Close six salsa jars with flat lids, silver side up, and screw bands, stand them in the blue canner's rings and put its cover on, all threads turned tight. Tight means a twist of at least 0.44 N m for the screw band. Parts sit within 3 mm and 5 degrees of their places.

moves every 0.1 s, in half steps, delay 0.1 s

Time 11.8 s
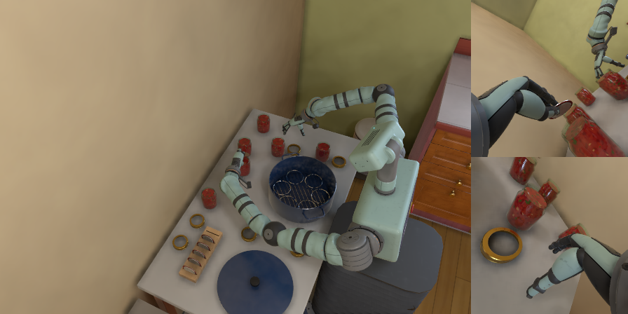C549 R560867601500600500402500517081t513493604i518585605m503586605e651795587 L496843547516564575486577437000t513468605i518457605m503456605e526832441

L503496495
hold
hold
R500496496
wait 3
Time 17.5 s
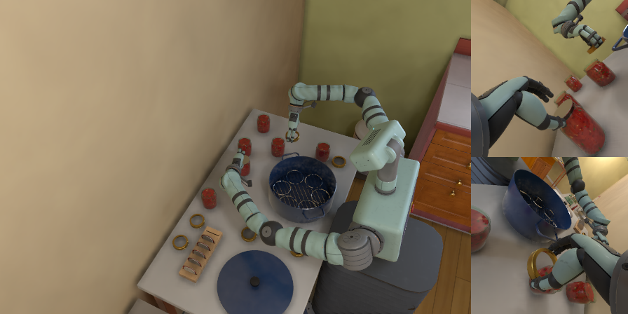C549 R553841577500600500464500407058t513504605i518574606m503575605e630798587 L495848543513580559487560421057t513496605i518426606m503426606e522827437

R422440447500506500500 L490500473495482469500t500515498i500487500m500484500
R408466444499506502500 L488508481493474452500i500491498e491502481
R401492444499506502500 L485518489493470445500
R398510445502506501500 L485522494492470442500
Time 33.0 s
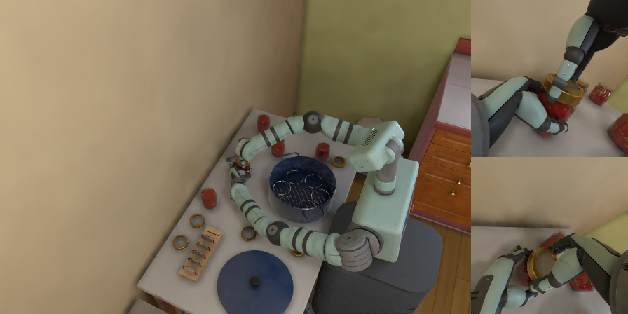C549 R496854551500600500474500597073t513496605i518582605m503582605e574788550 L497867551555534576581500442059t513496604i517426606m503424605e530836444

R504496498497404501500
R504496498498404499500 Lt503461492i499523498m500516498
R503496499500404500500m501500500 Lt503464493i499520498m500514498
R503496499499404502500e544524547 Lt502467495i499518499m501513499
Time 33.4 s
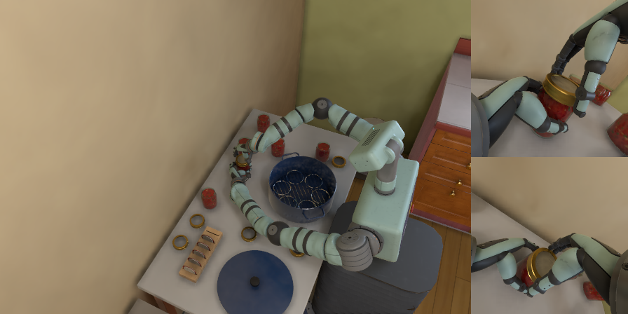C549 R496854550501600500417500555078t512494605i518584605m503584605e585790565 L497867551555534576581500442059t512496604i518426606m503425605e530836444

R503498499499404502500 Lt502469496i499517499m501512499
R503496499499404502500 Lt502470496i499516499
R503496499500404500500
R502498501500404500500 Lt504459490i499524497m500516497
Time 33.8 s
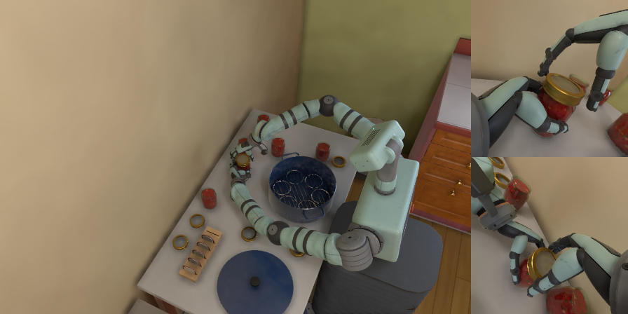C549 R497854551500600501401500486077t512494605i518584605m504584605e590798570 L497867551555534576581500442059t512497604i518426606m503424605e530836444

R503498499497404501500 Lt504456489i499526497m500517498
R503498499497408501500 Lm501517497
R501496498500414500500
R503498495502440501500
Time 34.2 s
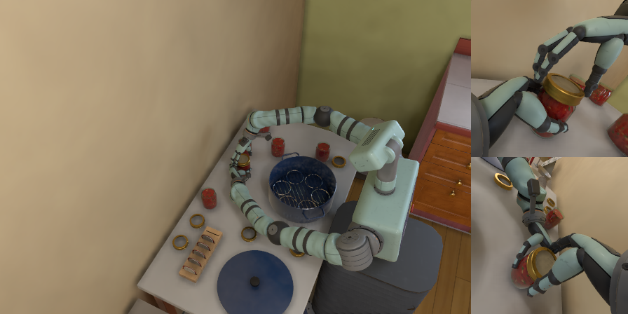C549 R497854552500600499434500425077t512494605i518584605m504584605e580807560 L497867552555534576581500442059t512496604i518426606m503425605e530836444

R505498491502474501500 Lt504459490i499524497m500516498
Lt503463492i499521498m500515498
Lt503466494i500519499m501514499
Lt502468495i500518499m501513499
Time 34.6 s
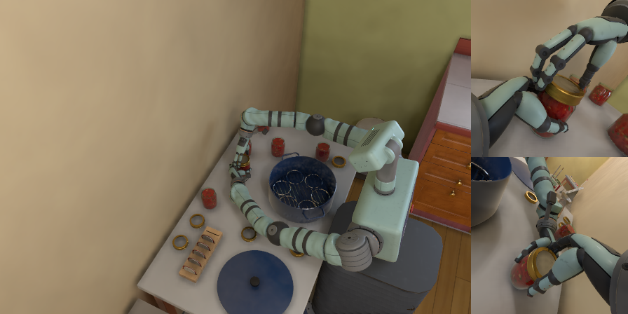C549 R497854551500600500450499414077t512494605i518584605m504584605e577807556 L497867551555534576581500442059t513496604i517426606m502425605e530836444

Lt502469496i500517499m501512499
hold
L501494494t502468495
Lt503461492i499523498m500516498
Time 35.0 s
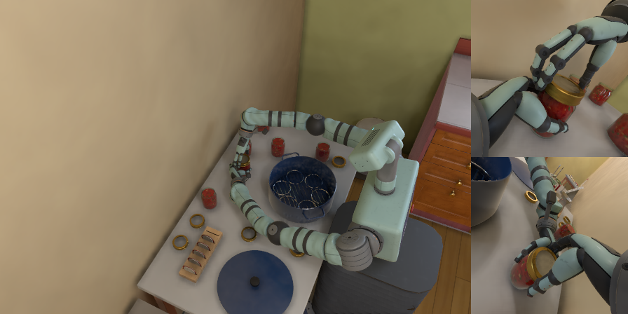C549 R496854551500600500449500414077t512494605i518584605m504584605e577807556 L497867551555534576581500442059t513497604i518426606m503424605e530836444

R505496496 Lt504457489i499526496m500517497
Lt504456488
Lm501517497
R505496496500502500500t501503500i500496500m500496500 Lt504457489
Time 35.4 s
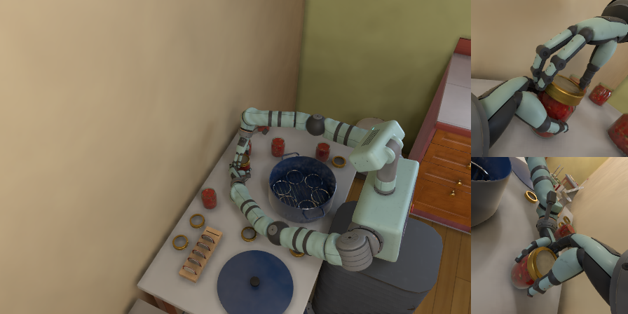C549 R496854551500600500449500414077t512494605i518584605m504584605e577807556 L496867551555534576581500442058t513496604i518426606m503425605e530836444

R506496494500504500500t501509500i500490500m500490500
R504496493500512500500t500511500i500488500m500488500 Lt503463492i499521498m501514498
R503496495500524500500t500510500i500489500m500489500 Lt502468495i499517499m501512499
R504496498500540500500t500501500i500499500m499500500 Lt502472496i499515499
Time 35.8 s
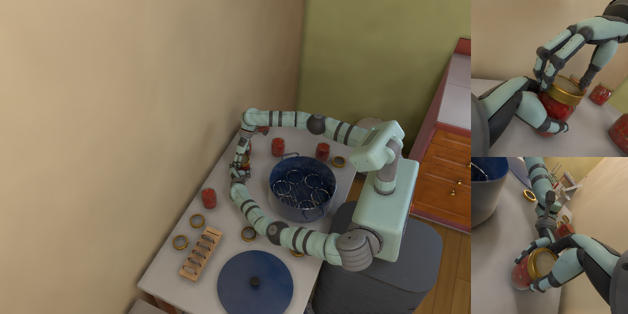C549 R496854550500600500443500418061t512502605i518575605m504575605e580808560 L496867551555534576581500441059t513496604i518426606m503425605e530836444

R504496498500568500500t502518500i499490500m500496500e547482553 Lt502474497i499514499m500511499
R504496498500590500500t503535495i499480498m500490498
R505496496499600502500t504543491i499472496m500485498 Lt502470496i499517499m500512499
R503496495499600502500 Lt503458490i499525497m501517498
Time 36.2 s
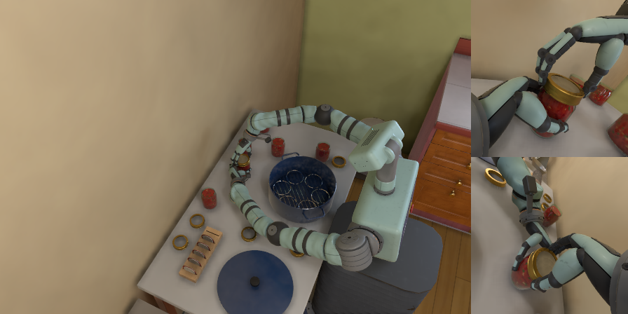C549 R497854550501600500409501460058t512504605i518574605m504575605e590799570 L497867551555534576581500441059t513497604i518426605m503424605e530836444

R501496494500600500500t505542490i499470495m500483497 Lt504456489i499526497
R500496496500596500500 Lm501517497
R499496497502582501500
R501496498502570501500e463476460
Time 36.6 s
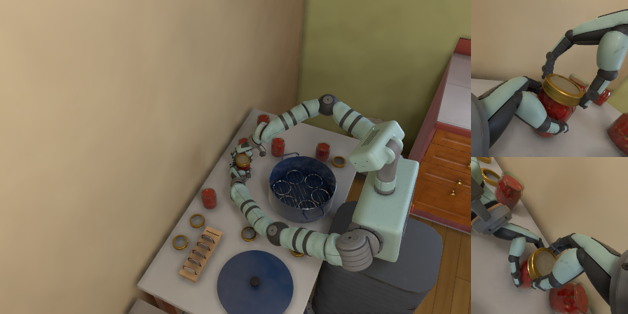C549 R496854550500600499405500530057t512505605i519574605m503575605e586789566 L497867551555534576581500441059t513497604i517427606m503425605e530836444

R501496498501566498500
R501496498501564498500 Lt503457490i500524497
R502496497501562498500
R502496497501564498500
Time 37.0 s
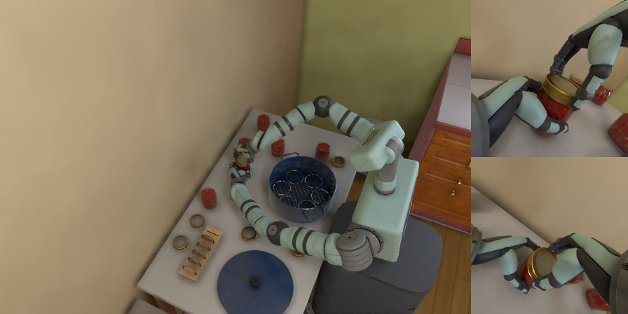C549 R496854550499600499430500571057t512505605i519574605m503575605e579785557 L497867551555534576581500441059t513497604i518427606m503425605e530836444

R502496497501564498500
R502494497501564498500
R502494497501564498500
R502496497499564497500
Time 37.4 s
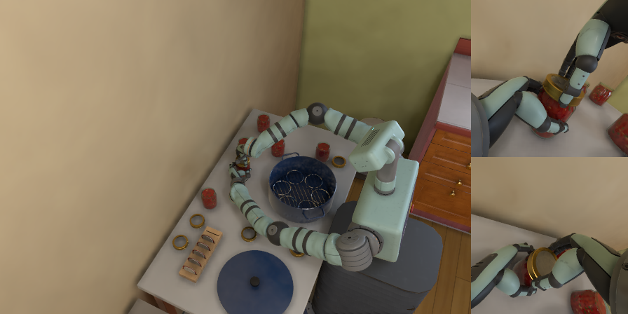C549 R496854550499600500471500596057t512505605i519574605m503574605e572787546 L496867551555534576581500441059t513497604i518427606m503425605e530836444

R504496498498562499500
R505496496500554500500
R505496496500532500500 Lt503458490m501516498
Rt509542489m501483497
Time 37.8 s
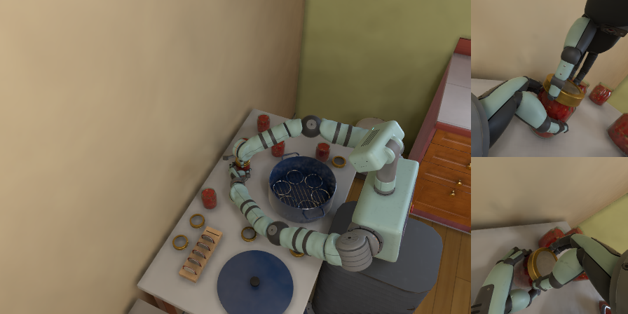C549 R496855550499600500512500599057t510505605i519574606m503575605e566793535 L496867551555534576581500441059t512497604i518427606m503425605e530836444

hold
hold
R504496498498508499500
R504496498498514499500
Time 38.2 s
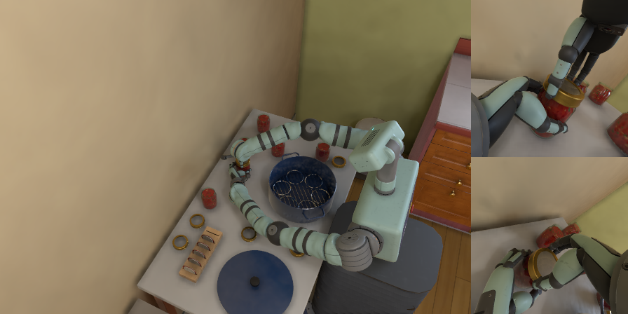C549 R496855550499600500514500599057t510505605i520574606m505575605e566794534 L496867551556534576581500441059t511497604i519427606m504425605e530836444

R504496498498522499500t511542489i497471494m499483497
R505496499500526500500 Lt506458490i498524497
R506496497500518500500t514538492i496474496m499484498
Rt517534494i496478497m499486498 Lt507459491i498524497
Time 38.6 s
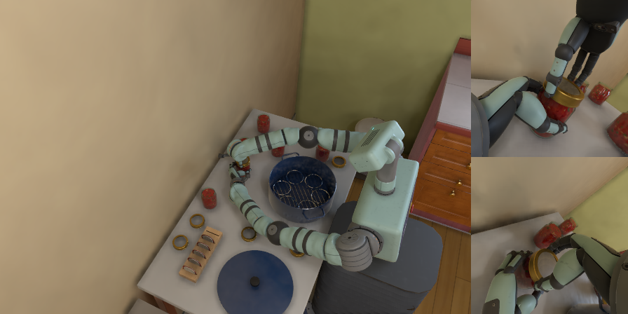C549 R495855550500600501527499596057t506505604i520573605m505575605e564800526 L496867551556534575580500440059t511496604i518426606m504424605e530836444

Rt519531495i496480497m498487498 Lt506462493i499522498m500515498
Rt519529496i496482498m498488498 Lt506465494i499520498m500514498
Rt518538492i497475496m499485498 Lt505474497i499515499m500511499
Rt517535493i497477497m499486498 Lt502491500i500505500m500504500
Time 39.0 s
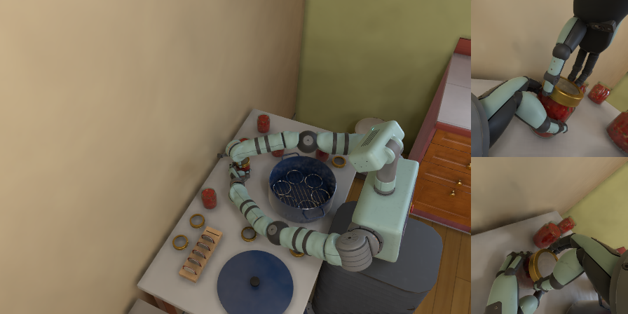C549 R495855550500600501528499596057t509504605i518573605m504575605e564800526 L496867551557534575580500440059t511496604i518426606m503424605e530836444

Rt517532494i497479497m500487498 L500494496t500501500i500500501m501500500
Rt516531495i497480498m500488499 L490494478t500501500i500499500m500499500
R511490502t506530496i499482498m501492499 L474492457499496502500t500503500m500498500
R511472502500498500500t498529497i500483499 L469490447491502516500t500503500i499500500m500498500
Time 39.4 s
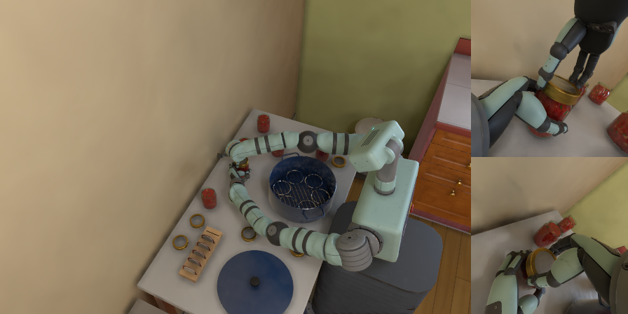C549 R495854550500600500529500596056t525503604i515572605m502571605e564800525 L495866548556534576580500441064t511498604i518422606m503422606e528836440

R512448500500488500500t493528497m501495499 L470486445483508532500t500506499i500497500m500495499
R515418497500470500500t492527497e526412559 L479482448476516544500t501510500i500492500m500490500
R523398497500452500500t492526497i501482498m502493499e543394569 L490480450469520553500t501507500i500492499m500493500
R536396493500438500500t494526497 L496478447467522557500t501503500m500498500
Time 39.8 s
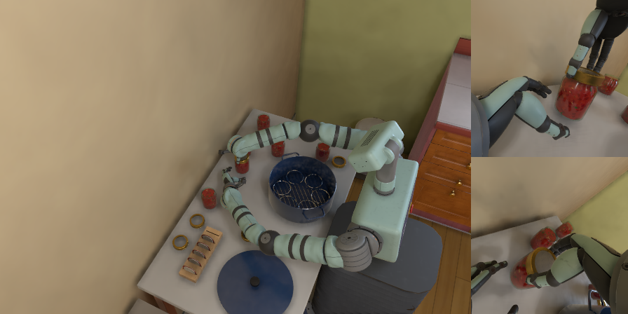C549 R496842550500600500513500599057t521504605i515574605m502573605e570781539 L488865537550558564574511433079t512507604i518415606m503415606e519827429

R545406487500430500500t495525497 L497478438467522557500t501499500i500501500
R550420485498426499500t496526497i500482499 L497478431467524557500e470414457
R554434483498426499500 L493478424467526557500
R561446483500428500500 L492476414468526555500
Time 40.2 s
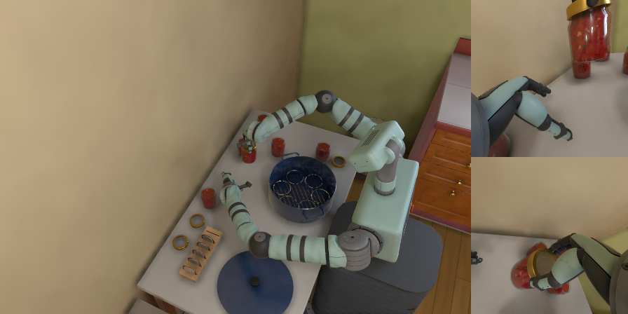C549 R506824547500600500461500592058t515504605i517574605m503574605e587767557 L486862522526588539554520418078t513507604i518418606m503414605e512808417

R568456479500428500500 L491474404470528554500
R574464476498426499500 L490474394474530552500
R580472475498426499500 L487474388477532547500e504458419
R585480473501426498500t499526497i500483498 L484476386480532542500
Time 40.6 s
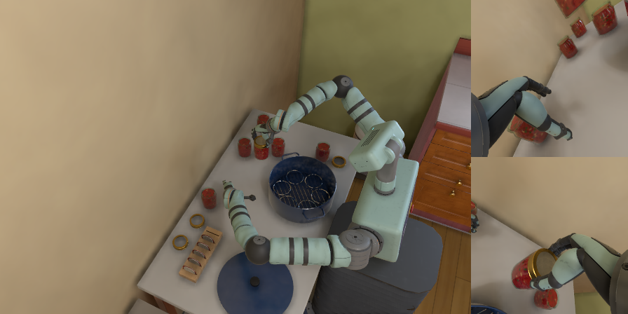C549 R519817543499600500423499563058t514504605i517574605m503574605e601766569 L483859503497598519531519407078t513507604i518419607m503414605e511798405

R590486474501426498500 L479476386483532537500
R592492473498428499500 L475480385485536533500
R593496471498428499500 L471482388486540531500
R590498474501426498500 L467488395491542527500
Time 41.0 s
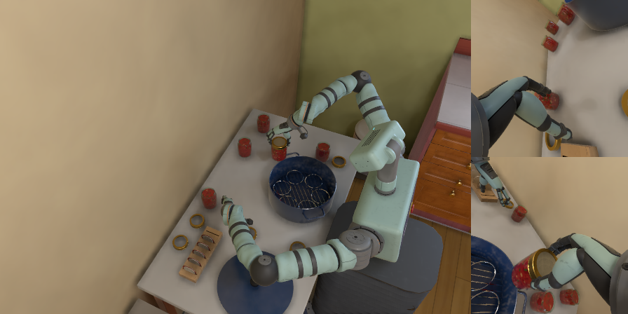C549 R538815538499600500401499513058t513504605i517573605m503574605e622770580 L477854477472595511502512401078t513507604i518419607m503414605e514793385

R584500475499426497500 L464494407493544524500
R577502476498426499500 L466502427493542519500
R570504479498426499500 L470508448496538514500
R564504482499426497500 L477512472497526510500
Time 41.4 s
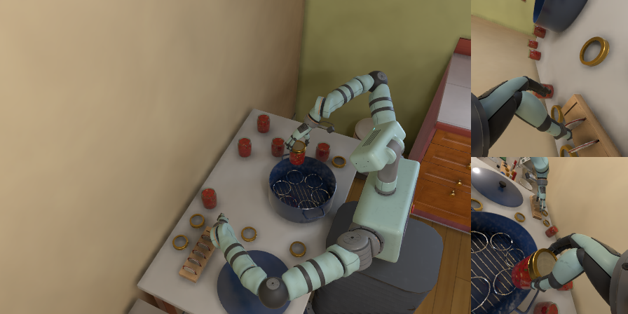C549 R559816532499600500412499453058t513504605i518573605m503574605e642776583 L469853456458589517466502406078t513507604i518419607m503414605e520800371

R560506482498426499500 L485512489499514506500
R553508485498428499500 L495506497
R548510486500428500500 L500500500
R538512487500428500500e476510505
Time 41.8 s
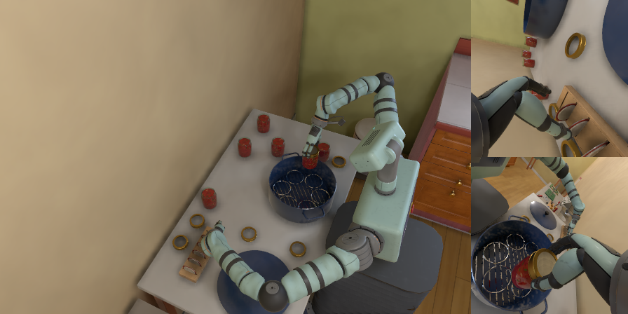C549 R570818529499600500443500418058t513504605i518573605m503574605e645778584 L465856454457588521456500410078t513507604i518419607m503414605e520802371

R528514491498434499500e465510505 Le497496505
R515512495498450499500
R506510497500468500500
R504506498501484498500
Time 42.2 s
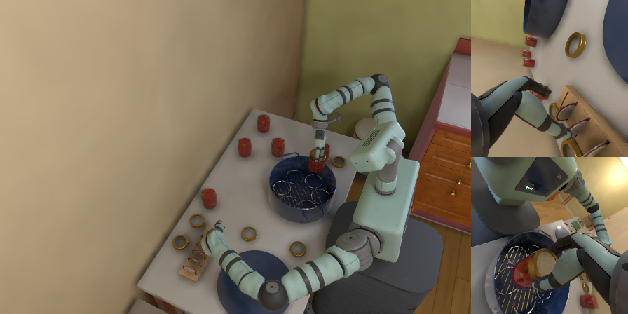C549 R576822527499600499490499401058t513504605i518573605m503574605e639780585 L465856454457588521457500410078t513507604i518419607m503414605e519801371

R503498499
hold
hold
hold
hold
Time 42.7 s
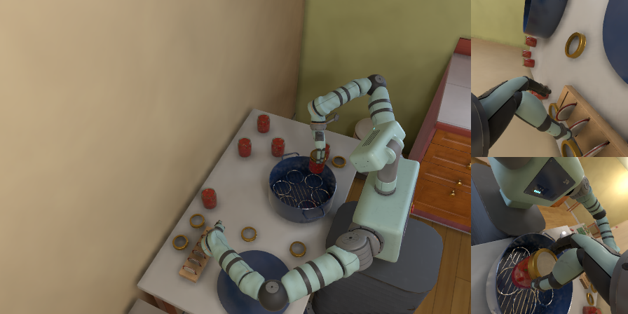C549 R576822527500600500494500400058t513504605i518573605m503574605e638780585 L465856454457588521457500410078t513507604i518419607m503414605e519801371

R502496501 L502498501
R501498503 L501500503
hold
R501496498
hold
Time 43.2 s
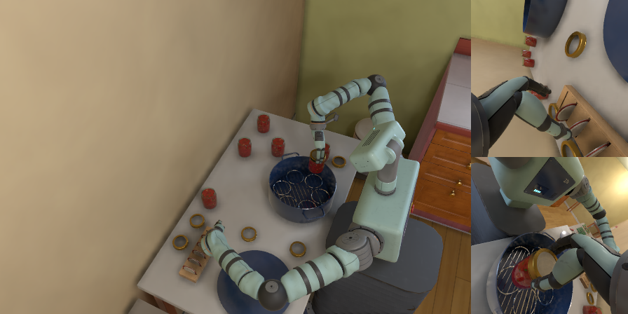C549 R576823527500600500494500400058t513504605i518573605m503574605e638781585 L465856454457588521457500410078t513507604i518419607m503414605e519802372

hold
hold
R503518499 Lt500493501i500499499m500505500
R503544499 Lt500487501i500505499m500510500
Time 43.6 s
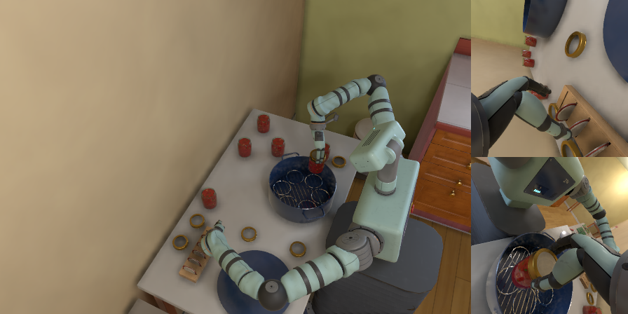C549 R576823527500600500494500400058t513504605i518573605m503574605e638781585 L465856454457588521457500410077t513506604i518419607m503415605e519802372

R503562502 Lt500487500i500505499m500512500
R503572502 Lt500489500i500505499m500512500
R503572499500498500500 Lt500490500i500506499m500512500
R504564498 Lt500489500i500509499m500512500
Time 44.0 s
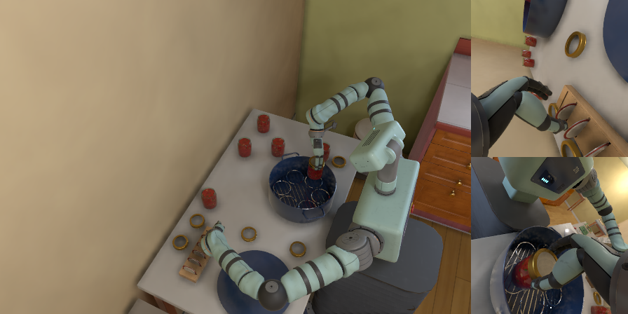C549 R576836527500600500494500400058t513504605i518573605m503574605e637786586 L465856454457588521457500410055t513493605i517425606m503427605e519802372

R503552499e489520503 Lt500489500i500509500m500512500
R503542499499500502500e490516501 Lt500491500i500511500m500506500
R503530499 Lt500497500i500511500m500505500
R503518499 Lt500497500i500506500
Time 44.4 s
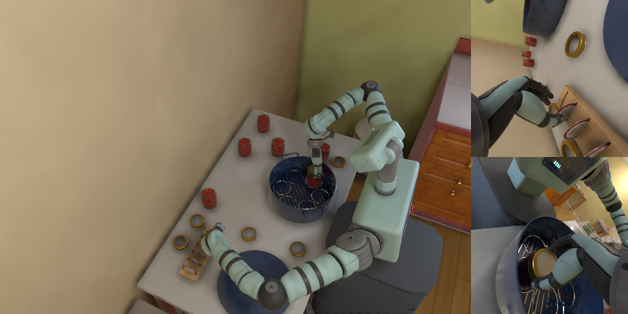C549 R576850527500600499495499400058t512504605i518573605m503574605e635792587 L465857454457588521457500410028t513480605i517438606m503441606e519802371

R503506499 Lt500497499
Lt500490498i500505499m500504499
Lt500499500i500502500m500500499
Lm500499500
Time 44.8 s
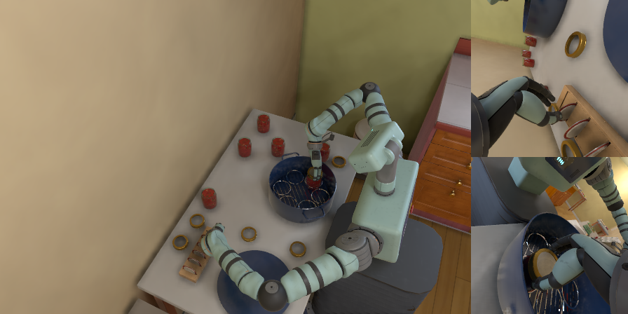C549 R576852527500600499495499400058t512503605i518573605m503574605e635792587 L465856454457588521457500410020t513476604i517443605m503444605e519802371

hold
R503498502 Lt500502500
R505498503
R505498503 Lt500501500
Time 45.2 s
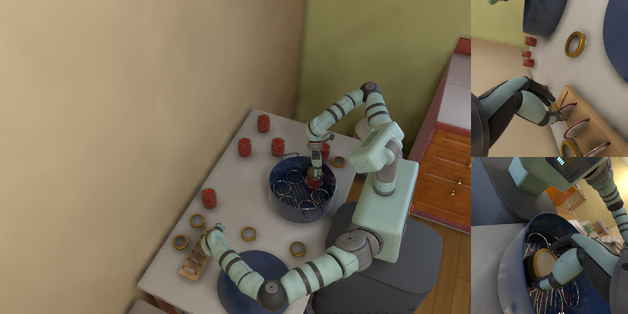C549 R576852528500600499495499400058t512504605i518573605m503574605e636792587 L465856454457588521457500410021t513477604i517444606m503443605e519802372

hold
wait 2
Rt500513500i499492500m501495500
R503492499t499500500i500499500m500499500
R503472499t500499500i500501500m500501500
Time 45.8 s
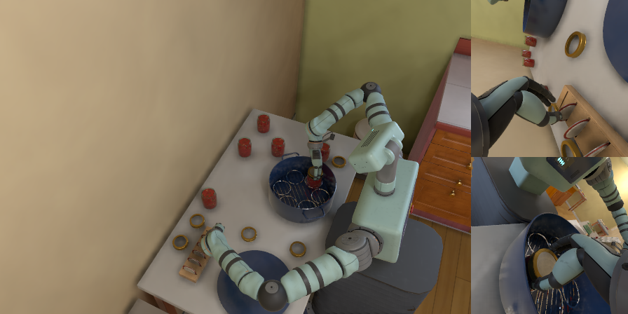C549 R576852528500600499495499400059t512503605i518574605m504574605e636792587 L465856454457588521457500410022t513478604i517444606m503443605e519802372

R497450501500506500500t500499500i500502500m500502500
R480438514500528500500t500499500i500502500m500503500
R459440530500552500500t500498500i500503500m500503500
R433456547500564500500t501493500i500509500m500508500
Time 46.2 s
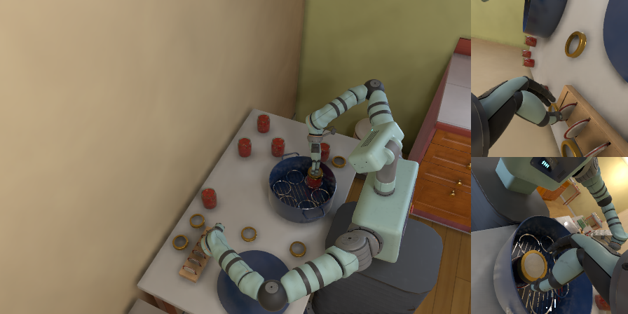C549 R573842530500600499480499402063t512500605i518576605m503577605e639788587 L465856454457588521457500410022t513478604i517444606m503443605e519802372

R411472561500564500500t501489499i500513499m500512500e478492498
R398486570502560501500e461500500
R396496571502554501500e449506500
R398504570502548501500e441510498
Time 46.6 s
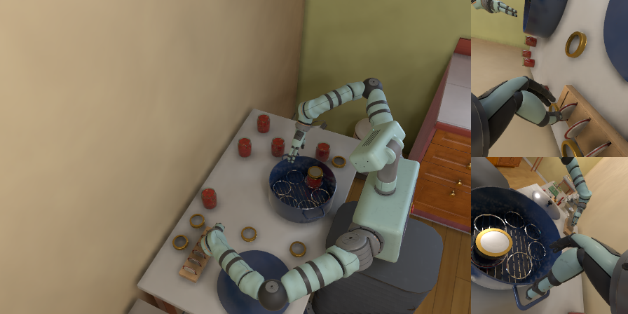C549 R553837544500600499438499421081t513490603i518589604m503589606e636786586 L465856454457588521457500410022t513478604i517444606m503443605e519802372

R398506570502544501500e434510494
R398510570503542502500
R398512570503544502500
R398514570503548502500
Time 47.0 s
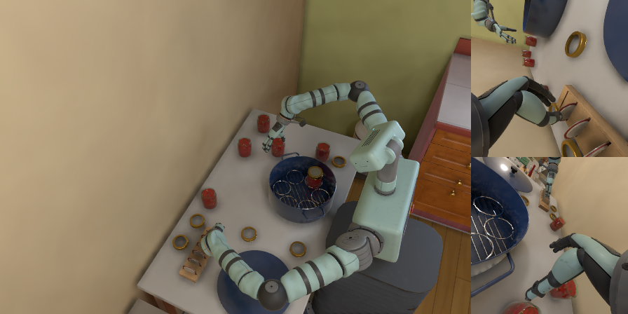C549 R527839561501600499414500450081t513489603i518589604m503589605e618789584 L465856454457588521457500410022t513478604i517444606m503443605e519802372

R401518570503550502500
R406520565503554502500e419508469
R415524557503556502500
R432526544503554502500
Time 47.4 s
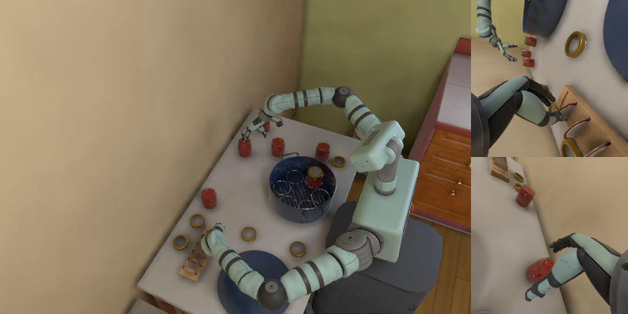C549 R506844575501600499401501488081t513489603i518589604m503589605e602791578 L465856454457588521457500410022t513478604i517444606m503443605e519802372

R453528533503548502500
R474524520503536502500
R490520508502524501500
R499510502502512501500
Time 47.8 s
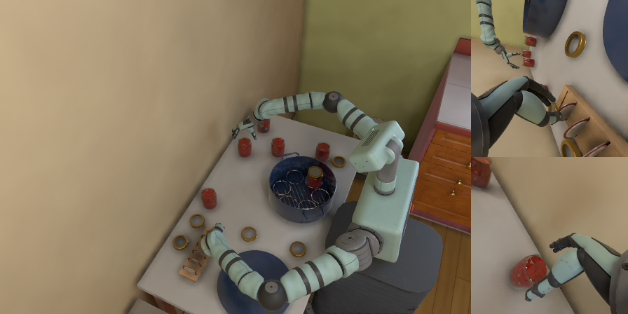C549 R499849580500600499401500516081t513489603i518589604m503589605e595792573 L465856454457588521457500410022t513478604i517444606m503443605e519802372

hold
hold
hold
R503510499t500510501i500495501m500495500 L497508505500502500500t500495500i500506500m500505500
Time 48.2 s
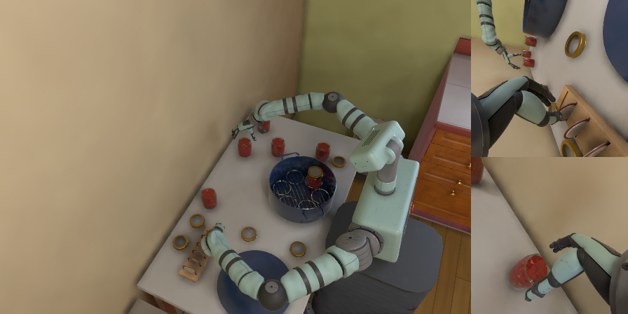C549 R499850580500600500401500517081t513489603i518589604m503589605e595792573 L465856454457588521457500410022t513478604i517444606m503443605e519802372

R502524501t500516501i500489501m500489500 L492520509
R502526501t500515501i500488501m500488500 L490524508t500495500i500507500m500505500
R504522500t500513500i500488500m500488500 L493520508499500502500t500495500i500507500m500505500
R504510500t500506500i500489500m500488500 L500508504t500496500i500507500m500505500
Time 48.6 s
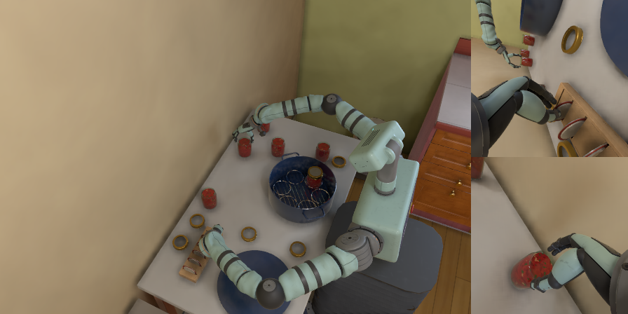C549 R498855580500600500401500517058t513506605i518576606m503576605e594795573 L463862456457588521456500410009t513472605i517451606m503449605e518805375

Rt500501500i500494500m500492500 L502500501t500495500i500507499m500505500
Rt500505500i500500501m500502500 Lt500495500m500506500
Rt500509500i500501500 L503496499t500498500i500502500m500506500
Rt500510500i500499500m500502500 Lt500497499i500504499m500500499
